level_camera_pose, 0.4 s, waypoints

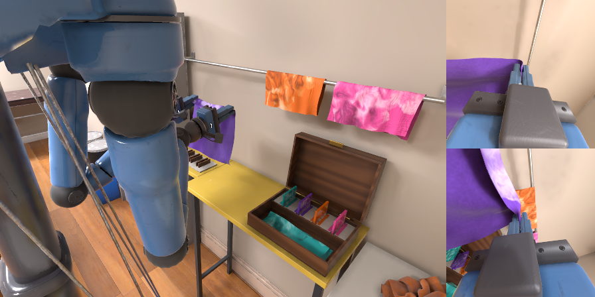R 23 275 866, 72 -21 67, -15 -98 -14, 6. L -114 276 1011, 64 -21 74, -14 -98 -15, 6. Base. Camera 693, 0 44 90, 100 -1 0
R506569466572479567485402486006 L472569503564479574486402485006 B500500500

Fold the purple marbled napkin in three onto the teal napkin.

R506569466572480567485402487007 L472569502564480574487402485000 B500499500
